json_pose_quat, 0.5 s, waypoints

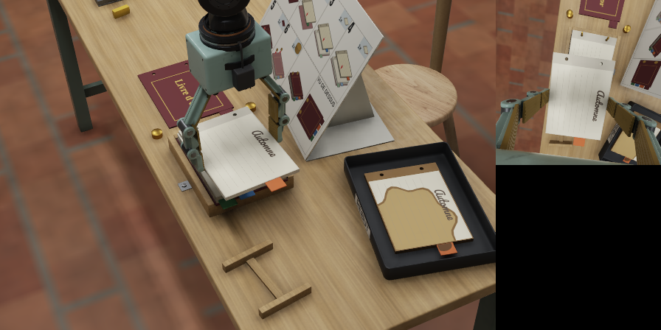R 851 -283 141, 0 1 -100, -100 -4 0, 143. Camera 1245 753 1130, -27 -68 -68, -91 41 -5
{"arm": {"position": [0.851, -0.283, 0.141], "rotation": [0.006, -0.721, 0.693, 0.004], "gripper": 0.143}}

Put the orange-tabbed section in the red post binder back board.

{"arm": {"position": [0.834, -0.368, 0.102], "rotation": [0.001, -0.708, 0.706, 0.000], "gripper": 0.131}}
